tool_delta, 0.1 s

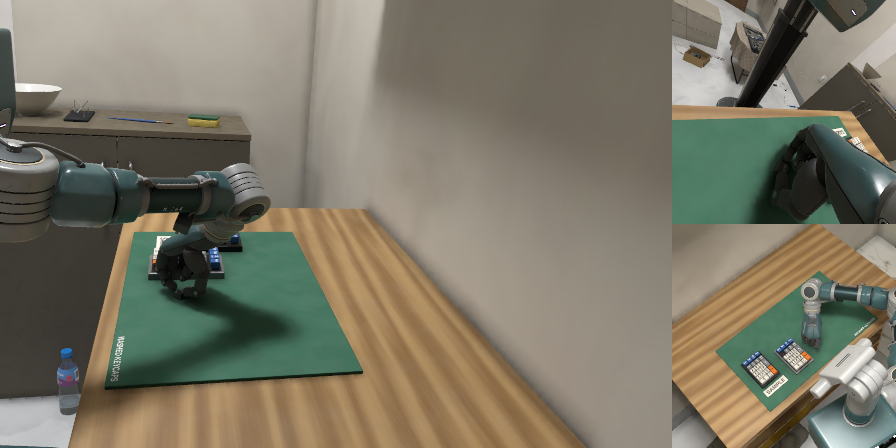R -219 453 917, -1 100 -1, -85 0 52, 8, tips 17 31 106, 18 64 108, 6 43 74, -10 40 66, -21 39 60. Base. Camera 463, 3 32 95, 100 -9 0

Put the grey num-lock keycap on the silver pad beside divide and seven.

R500500500500500500493t500505500i500495500m500500500r500500500l500500499 B500500500
